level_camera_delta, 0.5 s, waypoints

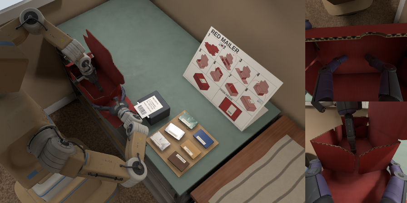R -228 1201 792, -58 24 78, 80 0 60, 126, tips 0 -85 139, 0 84 139. L -286 1203 854, 14 99 9, -62 2 78, 43, tips 0 30 146, 0 -30 146. Base. Camera 1985, 0 84 53, 100 0 0

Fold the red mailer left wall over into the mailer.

R500504501501500500500t500530510i500451509 L477411525499500500501t500501500i500499501 B500500500
